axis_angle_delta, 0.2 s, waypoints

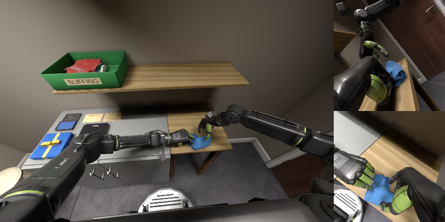R 406 -234 881, -36 24 -90, 93 16 -33, 35, tips 15 13 124, 15 81 125, 6 44 74, -10 40 66, -22 40 59. L 388 -173 826, 5 -66 -75, -4 75 -66, 0, tips 21 -44 80, 17 -50 125, 6 -43 74, -10 -40 66, -22 -38 60. Base. Camera 102 -9 1441, 66 -5 -75, -8 -100 0

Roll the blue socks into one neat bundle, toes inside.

right position: -1.2 0.0 0.8; rotation: 0.22 -0.97 -0.10 14.0; gripper: 4.2; thumb: 0.0 -0.5 0.0; index: 0.0 0.4 0.0; middle: 0.0 0.0 0.0; ring: 0.0 0.0 -0.1; little: 0.0 0.0 0.0
left position: 0.0 0.0 0.0; thumb: 0.0 -0.1 0.1; index: 0.0 0.1 0.0; middle: 0.0 0.0 0.0; ring: 0.0 0.0 0.0; little: 0.0 0.0 0.0
base: 0.0 0.0 0.0
